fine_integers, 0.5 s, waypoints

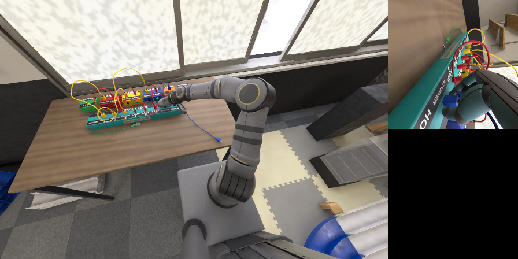R 549 198 57, 52 2 -85, 9 99 7, 10, tips 10 26 104, 13 59 106, 5 37 53. Base. Camera 7 144 625, 52 -11 -85, -21 -98 0
54905,19827,5750,1390,25914,659,975,972,2572,10351,1279,5866,10556,527,3749,5343,0,0,0

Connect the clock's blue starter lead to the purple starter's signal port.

54108,19791,6883,1392,25904,661,1515,1272,2010,10460,1279,5857,10555,529,3651,6165,-7,-14,1
